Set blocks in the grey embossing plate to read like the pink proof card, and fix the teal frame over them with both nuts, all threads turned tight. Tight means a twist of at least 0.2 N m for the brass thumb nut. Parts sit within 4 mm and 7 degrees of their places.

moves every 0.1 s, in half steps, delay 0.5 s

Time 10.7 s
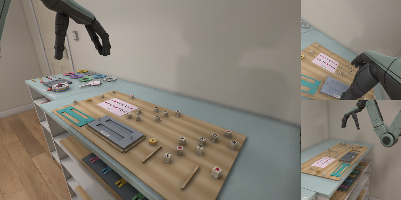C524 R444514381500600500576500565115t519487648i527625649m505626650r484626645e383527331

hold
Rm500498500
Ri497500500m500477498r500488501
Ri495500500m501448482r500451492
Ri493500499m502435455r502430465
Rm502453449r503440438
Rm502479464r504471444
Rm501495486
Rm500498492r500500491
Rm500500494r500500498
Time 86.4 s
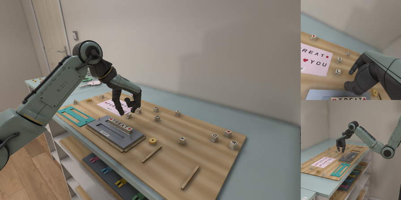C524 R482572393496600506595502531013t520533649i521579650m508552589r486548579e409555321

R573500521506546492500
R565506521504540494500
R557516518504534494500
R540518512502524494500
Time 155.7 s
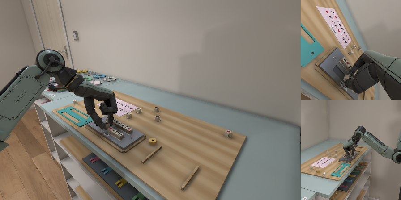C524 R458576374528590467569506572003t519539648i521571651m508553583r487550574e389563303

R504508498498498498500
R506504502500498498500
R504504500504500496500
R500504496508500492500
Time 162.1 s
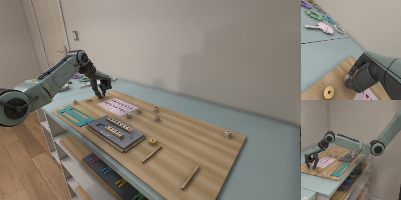C524 R429581460502600505543494590003t519540648i521572650m508553589r487549579e397546347

R511460466498504500500
R520472441496508502500
R527486415496510502500
R534496397496512502500
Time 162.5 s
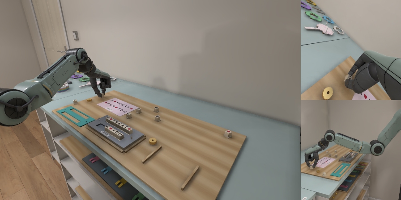C524 R429577459502600505543494590003t519540648i521571650m508553584r487549575e398545347

R536502387494514502500
R536502385492514504500
R536502385492514504500
R538502387492514504500
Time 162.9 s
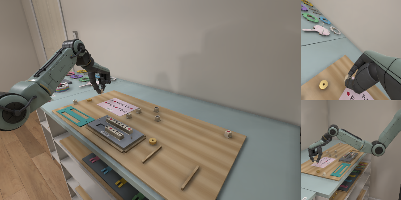C524 R433570447502600504547495588003t519540648i521571650m508553584r487550575e398549341

R538502385492514504500
R536502385492514504500
R536502385494514504500
R536502387494514502500
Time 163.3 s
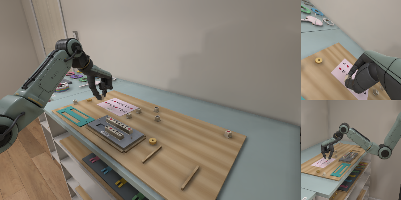C524 R441570422500600501557499582003t519540648i521571650m508553584r487550575e398556326

R534506397492512502500
R529510415494510504500
R518520443496508502500
R511528468496504500500
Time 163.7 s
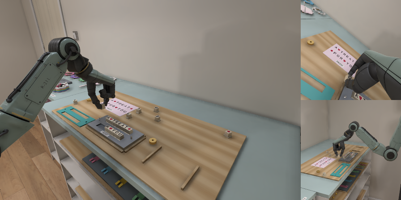C524 R449570397497600497565504576003t519540648i521571650m508553584r487550575e396560313

R505526486
R500520496498502500500
R500510500
hold
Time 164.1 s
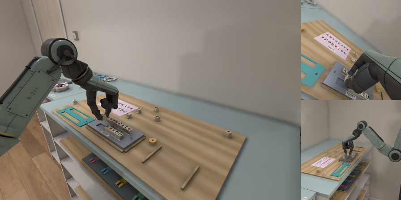C524 R454572378495600495571507571003t519540648i521571650m508553584r487550575e394562304

hold
R502504496
R502508496500502498500
R504508498
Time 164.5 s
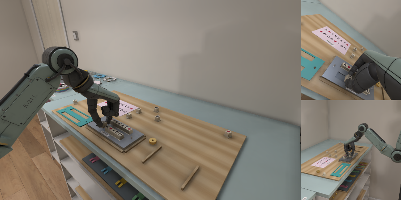C524 R455576377495600494571508570003t519540648i521571650m508553584r487550575e392563301

R506504502
R504502500504500496500
R500504496508500492500
R498504494510500492500
R498502494508500494500
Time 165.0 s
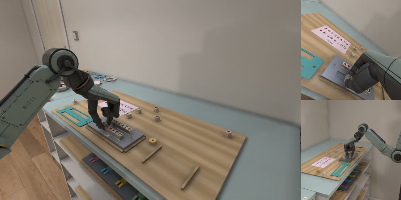C524 R455577376496600494572507569003t519540648i521571650m508553584r487550575e391563301

R498502496504500496500
hold
hold
hold
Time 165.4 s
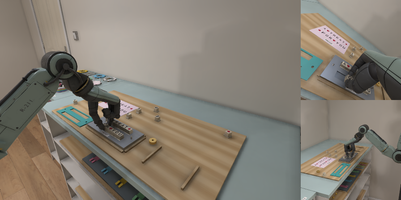C524 R456578376499600498572502569003t519539648i521571650m508553584r487550575e388563297

Rt500502500i500499500
Rt499500500i500499500
Rt500499500i500501500
hold
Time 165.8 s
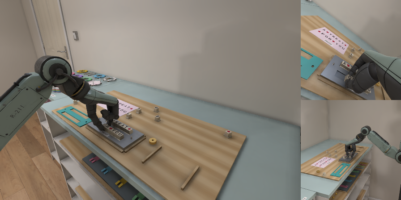C524 R456578376502600500572498569003t519540648i521571650m508553584r487550575e386564295

Rt500499500i500501500
Rt500499500i500502500
Rt500497500i499503500
Ri499503500
Ri499503500m500500502r500499502
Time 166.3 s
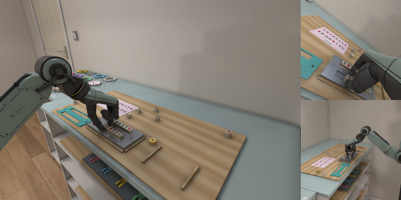C524 R456578376502600500572499569005t519538649i521572650m508553584r487550575e386564295

Rm500500503r500499504
Ri500502500m500499504
Rm500500503r500500503
R500494500t500498500i499503500m500500502
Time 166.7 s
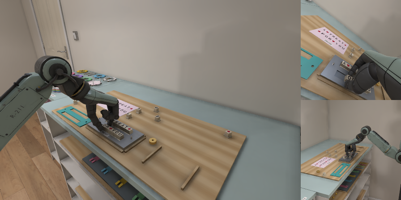C524 R456578375502600500572499569009t519536649i521575650m508553584r487550575e386564295

R500486500i499502500
R496476506500496500500m500500501
R487470516500492500500i500501500
R471474535500484500500
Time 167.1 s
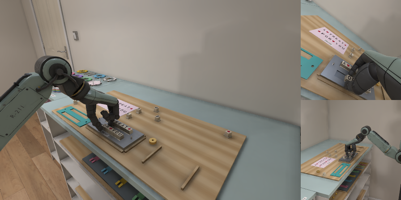C524 R456578375502600500572499569010t519535649i521577650m508552588r487549579e386564295

R452486556500472500500
R437496574502464500500
R429500585502460500500
R424500589502456500500
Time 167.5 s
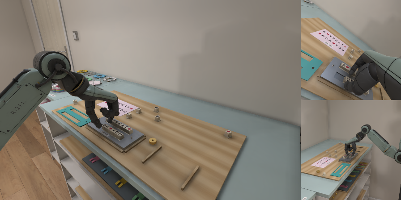C524 R455574377502600501570498571013t519534649i520579650m508552589r487549579e388563297

R424498591504456500500
R424500591504456502500
R422500589502456502500
R424500589504456502500
